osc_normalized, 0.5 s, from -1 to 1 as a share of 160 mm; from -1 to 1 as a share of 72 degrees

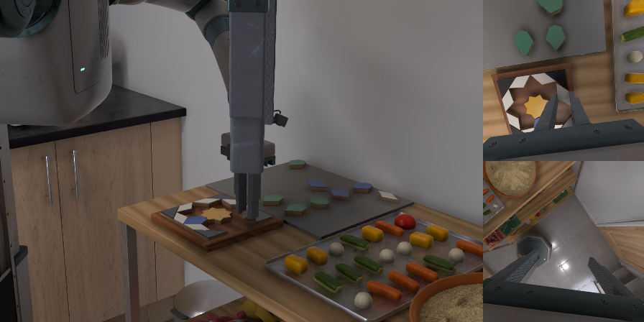R 404 -446 1332, 0 0 -100, 0 -100 0, 128. L 328 387 913, 0 0 -100, 71 -71 0, 29. Base. Camera 445 -994 1487, -9 94 -32, 100 10 1

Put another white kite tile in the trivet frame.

[0.000, 0.000, 0.000, 0.000, 0.000, 0.000, -1.00, -0.003, 0.005, -0.104, 0.000, 0.000, 0.000, 0.59, 0.000, 0.000, 0.000]
